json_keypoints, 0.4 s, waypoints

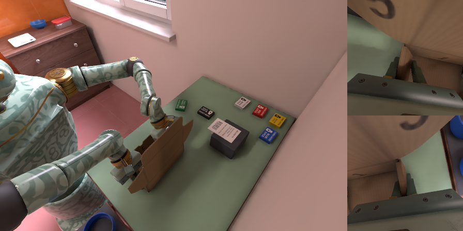R 557 -5 24, 46 -21 -86, -39 -92 2, 9. L 635 177 32, 46 -20 -87, -40 -92 0, 34. Base. Camera 775 -197 686, -22 62 -75, 96 27 -6
{"right": {"points": [502.2, 20.5, 127.4, 563.2, 8.6, 23.7, 551.8, -18.3, 24.2]}, "left": {"points": [580.0, 201.1, 136.6, 624.2, 152.9, 32.5, 645.5, 202.0, 32.5]}, "base": [0.0, 0.0, 0.000]}

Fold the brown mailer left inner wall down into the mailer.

{"right": {"points": [502.7, 22.8, 122.7, 563.8, 7.5, 19.6, 553.4, -17.2, 20.6]}, "left": {"points": [584.1, 208.8, 138.4, 629.6, 163.6, 34.4, 648.0, 206.0, 34.3]}}
